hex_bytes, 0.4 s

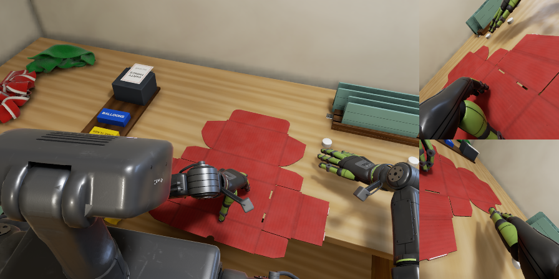R 353 798 610, -10 98 17, -42 -20 89, 28, tips 55 104 75, 26 140 101, 4 153 102, -17 142 101, -39 120 89. L 51 792 550, 2 100 3, -59 3 -81, 96, tips 15 12 123, 21 -106 124, 4 -107 125, -13 -107 122, -28 -104 102. Base. Camera 1618, -1 71 71, 100 2 0

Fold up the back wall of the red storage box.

7328A49C46F48875C0B5C80080080080080080080080080080080080080080080080F8208BD94679680B000800800800800800800800800800800800800800800800800800800
